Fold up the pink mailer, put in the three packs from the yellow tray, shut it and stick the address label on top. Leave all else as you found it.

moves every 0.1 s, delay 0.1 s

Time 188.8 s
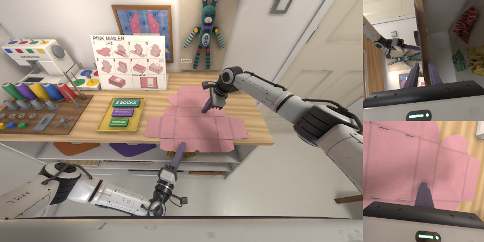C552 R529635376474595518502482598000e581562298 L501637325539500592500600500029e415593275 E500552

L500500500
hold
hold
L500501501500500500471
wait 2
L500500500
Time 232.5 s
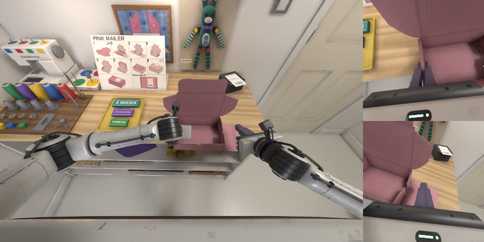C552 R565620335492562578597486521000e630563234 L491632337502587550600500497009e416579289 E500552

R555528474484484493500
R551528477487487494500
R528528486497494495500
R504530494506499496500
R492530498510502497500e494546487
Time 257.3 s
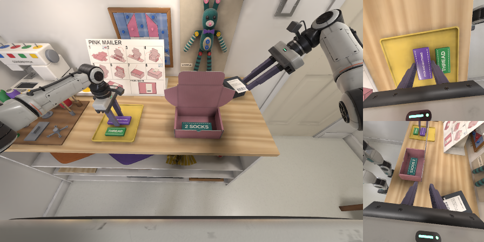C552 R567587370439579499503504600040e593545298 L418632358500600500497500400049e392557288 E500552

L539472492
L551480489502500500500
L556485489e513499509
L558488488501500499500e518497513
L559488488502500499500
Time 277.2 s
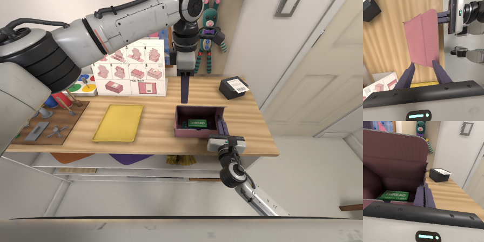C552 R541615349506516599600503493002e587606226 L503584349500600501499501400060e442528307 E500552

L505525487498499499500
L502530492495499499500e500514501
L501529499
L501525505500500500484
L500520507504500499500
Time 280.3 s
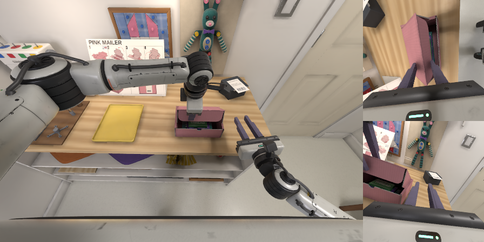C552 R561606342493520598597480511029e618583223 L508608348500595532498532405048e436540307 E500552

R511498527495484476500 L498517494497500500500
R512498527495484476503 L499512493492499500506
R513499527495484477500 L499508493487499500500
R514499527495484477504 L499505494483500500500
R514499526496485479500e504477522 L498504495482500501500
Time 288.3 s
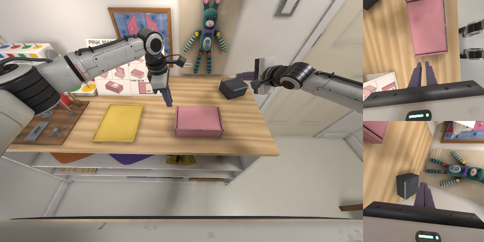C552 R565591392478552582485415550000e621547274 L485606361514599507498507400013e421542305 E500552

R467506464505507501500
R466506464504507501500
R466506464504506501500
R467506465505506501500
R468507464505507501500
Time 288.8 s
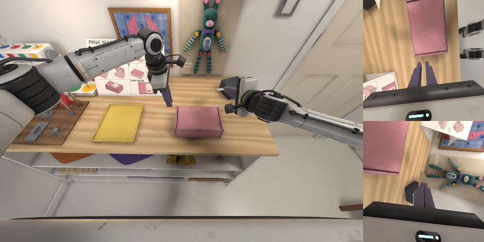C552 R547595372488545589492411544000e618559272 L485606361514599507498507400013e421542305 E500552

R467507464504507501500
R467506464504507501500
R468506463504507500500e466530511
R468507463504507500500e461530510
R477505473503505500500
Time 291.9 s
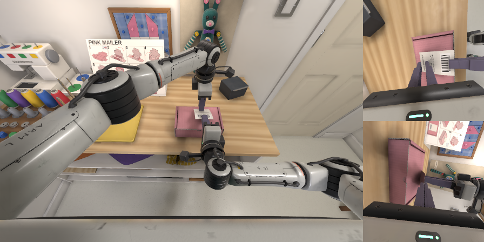C552 R522608343502532595501405532000e596585274 L522614362506599510498510401013e465543301 E500552

R500505498501500500500 L501505501497500494500
R500512495503500500500 L503510502496500490500
R500513494503500500500 L503514501497500492500
R500510496503499500500 L502515499499500496500e496506501
R500507498 L501510499
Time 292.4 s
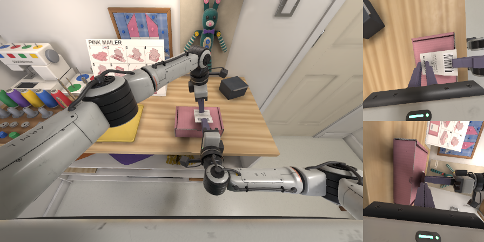C552 R522613341502527596501404527000e596587272 L523619362517598505499505400014e462546302 E500552

R500505499501500500500 L500506499
R500504500 L500499492497500502500
R500504500 L500491483494501504500
R500504500501500500500 L501492479
R500504499 L499500479
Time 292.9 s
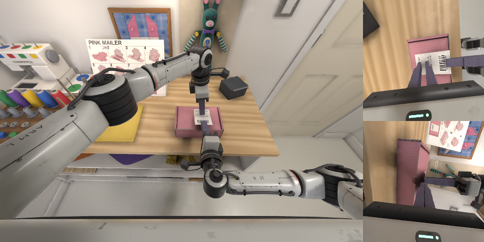C552 R522615340502526597501403526000e595588271 L523617356514599500498501400013e460545303 E500552

R499504499501500500500 L498509486499500500500
R500503500501500500500 L500512495
L501510497
R500497502501500500514
hold
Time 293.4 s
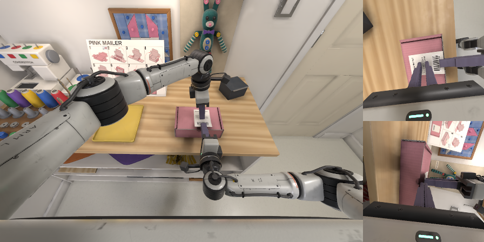C552 R522617340502526597500403526000e595589270 L522619353514599500498501400013e456547304 E500552

hold
hold
hold
hold
R500501500
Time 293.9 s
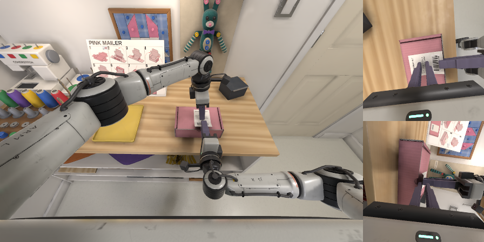C552 R522616341502525597500403525014e595589271 L522619353514599500498501400014e456548304 E500552

hold
R500502500
hold
hold
R500499494
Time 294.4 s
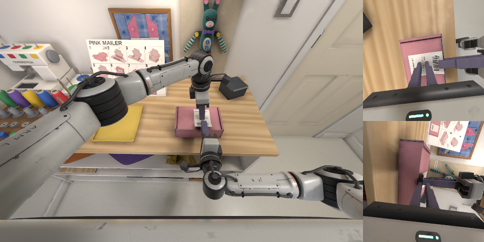C552 R522616341502524597500403524013e595589271 L522619353514599500498501400014e456548304 E500552

R500496487e502501500
R500491479e502502498
R503487477499500501511e504501495
R519486487492502504500e519490494
R535486501485503508522e536475494 L501503498
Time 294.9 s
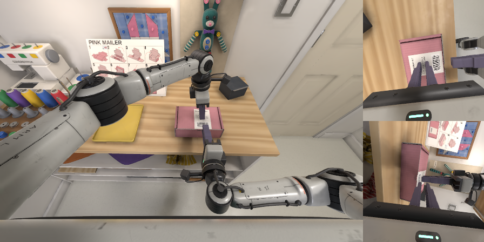C552 R523612331502527596502404527014e596589269 L523619353514599500498501400014e456547304 E500552

R542486507483503509500e544465493 L500495491
R542485507482503509511e544458492 L500487482e482493506
R541484506480504509500 L499491479
R541485505479504509512 L500503479
R541486504481503509500 L500512487
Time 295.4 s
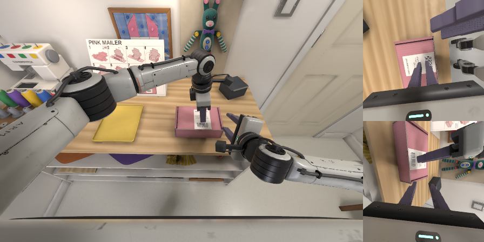C552 R546603334500559581520421557056e617569265 L522616345514599500498500400013e450546305 E500552

R541486504483502510511 L500512496
R541485504483502511500 L500507499
R537485503484502510500 L500501499500500500503
R522491502490502506500 L498485499
L493467499501499500514
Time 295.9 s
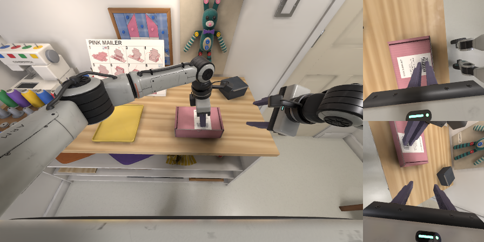C552 R568594337491579560535446577070e632545250 L522619343514599500498500400014e448548305 E500552

R500501499499500500500 L477465497504496499500
L459473493507493498514e443487502
L449479491509491498500e433489496
L445481490510490498514e435490490
R500500499 L444482490511489499500e437490484
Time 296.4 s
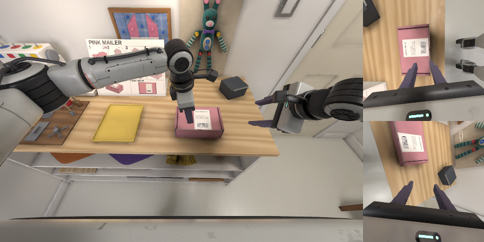C552 R568594337490580558535448578070e633544249 L501602339516597517511515402056e418540304 E500552

L443483490511490499514
L443483489510490499500
L445483490509490499500
L464489494506494499500
L487497498502498500500
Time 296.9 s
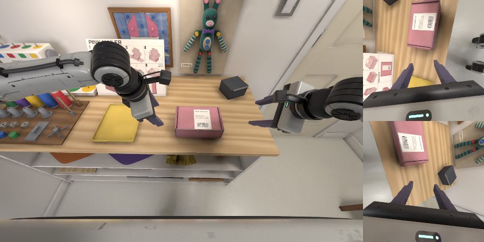C552 R568594337490580559535448578070e633544250 L473593334515592537528532410070e391537291 E500552

hold
hold
hold
hold
L500500500
R500499500
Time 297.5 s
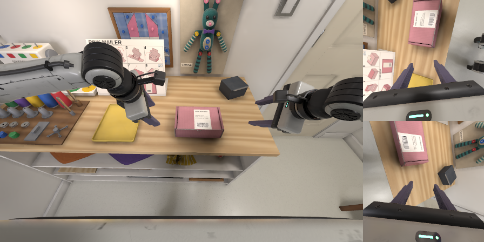C552 R568594336490581559535448578070e633544249 L473593334514592537528532410070e390537291 E500552

hold
hold
hold
hold
hold
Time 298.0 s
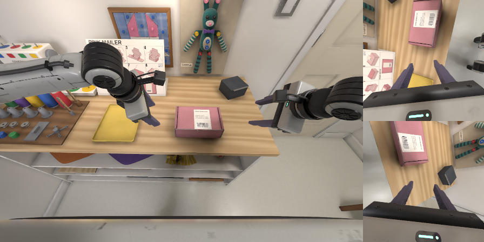C552 R568594336490580559535448578070e632544249 L473593334514592537528532410070e390537291 E500552

hold
hold
hold
hold
hold
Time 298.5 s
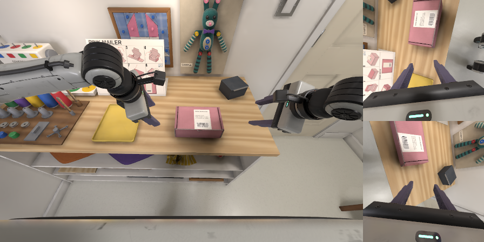C552 R568594336490580559535448578070e632544249 L473593334514592537528532410070e390537291 E500552

done
